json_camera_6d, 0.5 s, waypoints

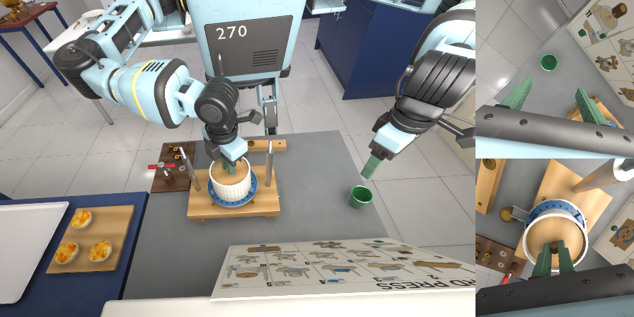R -23 23 569, 7 63 78, 66 55 -51, 13. L 320 10 487, 7 63 78, -81 49 -32, 78. Base. Camera 1340, -8 -63 -77
{"right": {"position": [-0.023, 0.023, 0.569], "rotation": [0.748, -0.549, 0.372, 0.659, 0.554, -0.508], "gripper": 0.013}, "left": {"position": [0.320, 0.010, 0.487], "rotation": [0.581, 0.605, -0.544, -0.811, 0.489, -0.322], "gripper": 0.078}, "base": [0.000, 0.000, 0.000]}

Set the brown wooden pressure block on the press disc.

{"right": {"position": [-0.024, 0.017, 0.562], "rotation": [0.749, -0.542, 0.380, 0.658, 0.551, -0.513], "gripper": 0.028}, "left": {"position": [0.320, 0.010, 0.487], "rotation": [0.585, 0.603, -0.542, -0.808, 0.494, -0.322], "gripper": 0.078}, "base": [0.000, 0.000, 0.000]}
